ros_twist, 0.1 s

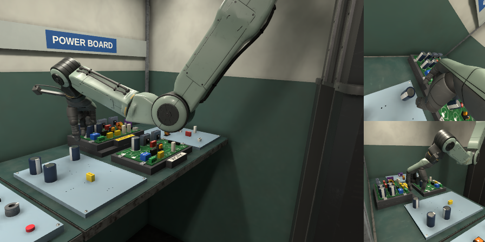R 683 -100 96, -1 -1 -100, 36 -93 0, 27, tips 19 24 148, 20 88 150, 8 52 90, -13 48 80. Camera 93 596 370, 27 -93 -24, -96 -29 4

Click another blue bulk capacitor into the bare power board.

twist: {linear: {x: 0.044, y: 0.037, z: -0.051}, angular: {x: 0.00, y: 0.00, z: 0.34}}
gripper: {position: 0.027}
thumb: {thumb_x: 0.000, thumb_y: 0.000, thumb_z: 0.000}
index: {index_x: 0.000, index_y: 0.000, index_z: 0.000}
middle: {middle_x: 0.000, middle_y: 0.000, middle_z: 0.000}
ring: {ring_x: 0.000, ring_y: 0.000, ring_z: 0.000}
